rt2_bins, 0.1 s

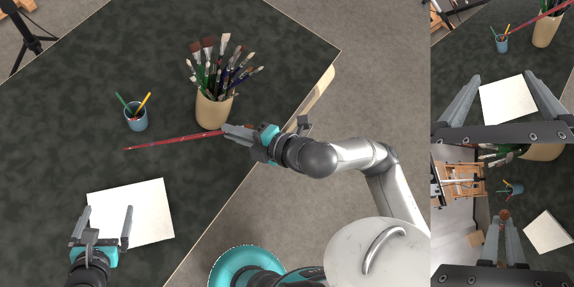R 409 151 414, 56 56 -60, -52 -32 -79, 10. L 267 435 347, 77 -8 -63, -11 -99 -1, 80. Camera 134 286 1068, 35 -14 -93, -13 -99 10

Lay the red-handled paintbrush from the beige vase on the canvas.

0 123 135 112 139 143 124 255 128 128 128 128 128 128 0
